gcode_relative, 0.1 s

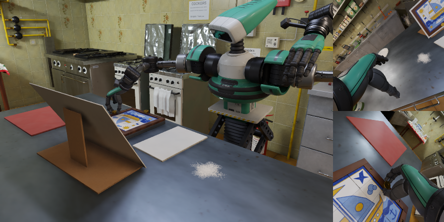R 492 -413 50, 1 -2 -100, 32 -95 2, 23, tips 15 28 124, 24 65 125, 6 66 126, -10 42 56, -22 42 51. L 380 366 307, 16 0 -99, -99 0 -16, 96, tips 15 12 123, 21 -106 124, 4 -106 125, -13 -107 122, -28 -104 102. Base. Camera 1163 598 468, -68 -65 -34, -69 72 -1

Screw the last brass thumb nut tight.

T1 G91 G1 X-0.8 Y0.6 Z-0.2 A0.0 B0.0 C11.2 S34.2
T1 M100 (ring) 0.0 -0.1 0.9
T1 M100 (little) 1.0 -2.0 2.0
